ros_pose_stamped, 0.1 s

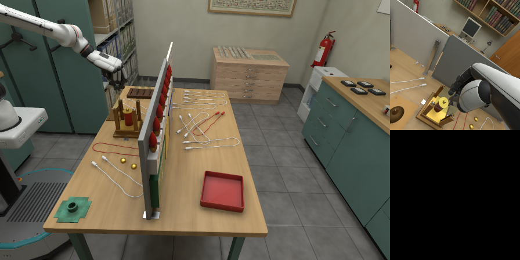R 656 71 265, 9 8 -99, 100 3 9, 0, tips 21 56 177, 33 77 178, 8 76 177, -14 61 79, -31 59 72. Base. Camera 994 -990 753, 5 82 -57, 100 -2 6
pose: {position: {x: 0.6558, y: 0.0714, z: 0.2651}, orientation: {x: 0.693, y: 0.718, z: 0.061, w: 0.002}}
gripper: {position: 0.0000}
thumb: {thumb_x: 0.0208, thumb_y: 0.0562, thumb_z: 0.1767}
index: {index_x: 0.0333, index_y: 0.0773, index_z: 0.1782}
middle: {middle_x: 0.0084, middle_y: 0.0760, middle_z: 0.1774}
ring: {ring_x: -0.0141, ring_y: 0.0614, ring_z: 0.0794}
little: {little_x: -0.0312, little_y: 0.0593, little_z: 0.0723}
base: {forward: 0.0000, left: 0.0000, turn_left: 0.000}

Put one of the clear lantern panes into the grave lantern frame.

pose: {position: {x: 0.6521, y: 0.0698, z: 0.2643}, orientation: {x: 0.696, y: 0.716, z: 0.057, w: 0.007}}
thumb: {thumb_x: 0.0230, thumb_y: 0.0701, thumb_z: 0.1723}
index: {index_x: 0.0316, index_y: 0.0694, index_z: 0.1753}
middle: {middle_x: 0.0080, middle_y: 0.0693, middle_z: 0.1748}
ring: {ring_x: -0.0143, ring_y: 0.0618, ring_z: 0.0790}
little: {little_x: -0.0307, little_y: 0.0593, little_z: 0.0724}
base: {forward: 0.0001, left: 0.0001, turn_left: 0.000}
